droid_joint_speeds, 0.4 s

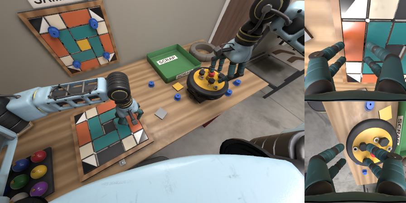R joints 97 86 -76 119 -80 107 -146, 374 -369 220, 1 0 -100, 100 1 1, 42, tips 19 -29 131, 19 29 131, -19 29 131, -19 -29 131. L joints 79 26 -89 117 79 -90 15, 352 26 60, 0 0 -100, -25 97 0, 43, tips 18 29 131, 19 -29 131, -19 -29 131, -19 29 132. Torso joints 696. Base. Head -14 57. Camera 121 -19 532, 52 -13 -84, -25 -97 0

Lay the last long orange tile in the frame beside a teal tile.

[0.00, 0.00, 0.00, 0.00, 0.00, 0.00, 0.00, 0.62, 0.000, 0.000, 0.000, 0.000, 0.000, 0.000, 0.000, 0.000, 0.000, 0.000, 0.000, 0.000, 0.08, 0.48, 0.15, -0.31, 0.14, -0.03, -0.72, 0.62, 0.000, 0.000, 0.000, 0.000, 0.000, 0.000, 0.000, 0.000, 0.000, 0.000, 0.000, 0.000, 0.000, 0.000, 0.000, 0.000, 0.00, 0.00]
